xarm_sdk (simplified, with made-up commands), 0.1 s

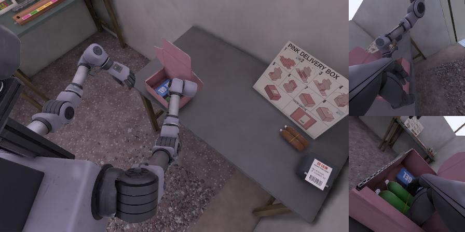R 640 -233 819, 11 -6 -99, 65 76 3, 81, tips 15 -2 125, 25 94 125, 5 94 125, -15 94 121, -38 92 108. L 603 24 954, 4 -6 -100, 29 95 -5, 31, tips 15 -23 124, 23 -70 125, 5 -70 125, -13 -70 122, -33 -71 109. Base. Camera -7 -350 1810, 46 10 -88, 10 -99 -6
right.set_servo_cartesian([640.2, -233.1, 819.4, 178.4, 7.3, 139.0])
right.set_gripper_position(713)
right.move_thumb(14.6, -1.5, 124.5)
right.move_index(24.8, 93.7, 125.5)
right.move_middle(5.0, 94.4, 125.4)
right.move_ring(-15.0, 94.2, 121.4)
right.move_little(-37.5, 91.9, 108.0)
left.set_servo_cartesian([603.2, 24.1, 954.2, -177.2, 3.2, 163.1])
left.set_gripper_position(278)
left.move_thumb(14.9, -23.4, 124.2)
left.move_index(22.5, -69.5, 125.1)
left.move_middle(5.0, -70.0, 125.0)
left.move_ring(-12.9, -70.5, 121.7)
left.move_little(-33.1, -71.0, 109.4)
base.move(0.0, 0.0, 0.0)

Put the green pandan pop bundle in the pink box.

right.set_servo_cartesian([639.1, -233.2, 829.4, 178.3, 7.4, 139.0])
right.set_gripper_position(739)
right.move_thumb(14.7, -4.2, 124.6)
right.move_index(25.2, 93.8, 125.4)
right.move_middle(5.0, 94.5, 125.4)
right.move_ring(-15.4, 94.4, 121.4)
right.move_little(-38.0, 93.5, 107.8)
left.set_servo_cartesian([603.1, 24.0, 953.9, -177.2, 3.2, 163.1])
left.set_gripper_position(283)
left.move_thumb(14.8, -23.2, 124.2)
left.move_index(22.6, -69.5, 125.2)
left.move_middle(5.0, -70.5, 125.6)
left.move_ring(-13.3, -70.7, 121.8)
left.move_little(-33.1, -70.8, 109.4)
